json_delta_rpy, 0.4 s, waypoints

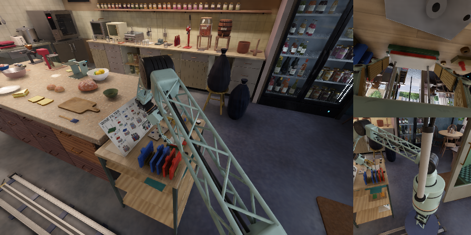R 840 -32 900, -45 -54 -71, 78 -63 0, 159. Base. Head -16 37. Camera 64 186 1666, 77 -23 -60, -28 -96 0

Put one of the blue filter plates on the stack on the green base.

{"arm": {"position": {"x": 1.5, "y": 1.6, "z": 11.1}, "grip": 0.94}, "head": {"pan": 0.1, "tilt": 0.0}}
